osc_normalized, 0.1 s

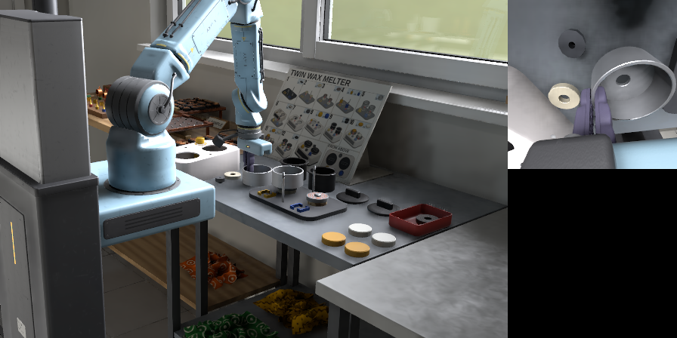R 468 137 38, 0 0 -100, -1 -100 0, 3. Base. Camera -598 -1191 556, 61 74 -29, 78 -63 2

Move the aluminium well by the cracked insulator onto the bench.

[0.001, -0.002, -0.007, 0.000, 0.000, 0.000, 1.00, 0.000, 0.000, 0.000]
